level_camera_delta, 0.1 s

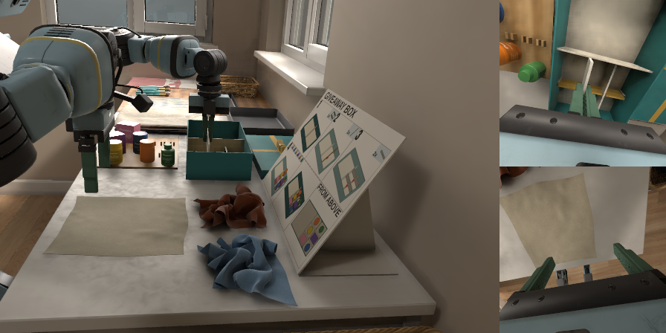R -249 294 700, 0 100 0, 14 0 -99, 110. L -95 355 1157, 0 100 0, 99 0 13, 3. Base. Camera 444, 3 35 94, 100 -7 0

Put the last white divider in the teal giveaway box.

R500500500 L499508501500500500497 B500500500
